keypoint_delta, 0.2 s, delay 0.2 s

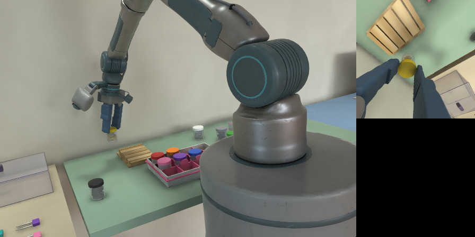R -299 343 1130, -25 97 1, -47 -12 -87, 39. Base. Camera 482, -3 28 96, 100 10 0

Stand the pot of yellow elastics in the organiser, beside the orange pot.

R607500482497500492508501497 B500500500
